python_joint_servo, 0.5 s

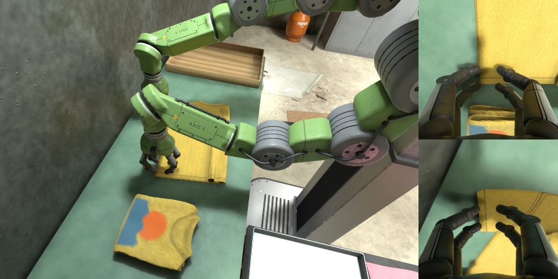R joints -18 87 -22 4 156 82 -45, 659 -5 833, 0 0 -100, -76 -65 0, 27, tips 19 -21 146, 18 22 147, -18 21 147, -18 -21 146. L joints 3 7 42 59 53 -139 58, 553 224 833, 0 0 -100, -99 -15 0, 27, tips 18 22 147, 18 -21 147, -18 -21 147, -18 21 147. Torso joints 689. Base. Camera 343 601 1455, 11 -64 -76, -97 -25 7
right.servo_j([-0.323, 1.522, -0.384, 0.068, 2.728, 1.427, -0.792])
right.gripper.move(0.027)
right.move_thumb(0.019, -0.021, 0.146)
right.move_index(0.018, 0.022, 0.147)
right.move_middle(-0.018, 0.021, 0.147)
right.move_ring(-0.018, -0.021, 0.146)
left.servo_j([0.054, 0.121, 0.733, 1.035, 0.922, -2.420, 1.016])
left.gripper.move(0.027)
left.move_thumb(0.018, 0.022, 0.147)
left.move_index(0.018, -0.021, 0.147)
left.move_middle(-0.018, -0.021, 0.147)
left.move_ring(-0.018, 0.021, 0.147)
torso.move(0.689)
base.move(0.000, 0.000, 0.000)

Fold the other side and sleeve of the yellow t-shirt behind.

right.servo_j([-0.323, 1.434, -0.346, 0.147, 2.715, 1.462, -0.805])
right.move_thumb(0.019, -0.021, 0.147)
right.move_middle(-0.018, 0.022, 0.147)
right.move_ring(-0.018, -0.021, 0.147)
left.servo_j([0.054, 0.129, 0.684, 1.041, 0.875, -2.353, 0.969])
left.move_index(0.018, -0.022, 0.147)
left.move_ring(-0.018, 0.022, 0.147)
